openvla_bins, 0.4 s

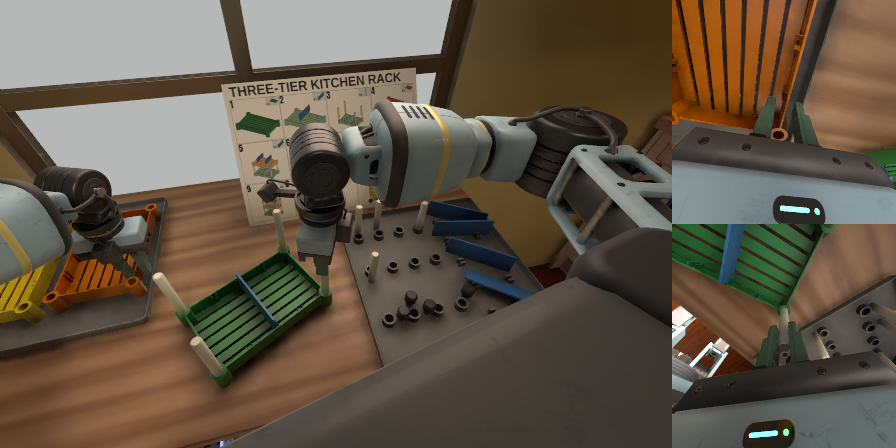R -21 68 525, 0 70 72, 16 -71 69, 14. L -405 93 626, 0 70 72, 97 -17 17, 24. Base. Camera 545, 0 -70 -71

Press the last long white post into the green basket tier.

128 128 128 128 128 128 74 128 128 128 128 128 128 1 128 128 128
